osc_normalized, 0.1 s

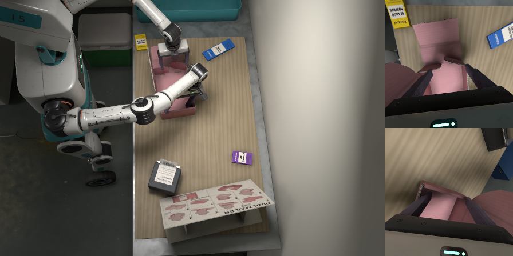R 506 -141 77, -38 -15 -91, -89 -21 41, 110. L 534 75 97, 3 -1 -100, 100 0 3, 107. Base. Camera 381 -796 1616, 11 33 -94, 98 -20 4

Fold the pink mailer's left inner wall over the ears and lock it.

[0.000, 0.000, 0.000, 0.000, 0.000, 0.000, -0.68, 0.000, 0.000, 0.000, 0.000, 0.000, 0.000, -0.69, 0.000, 0.000, 0.000]
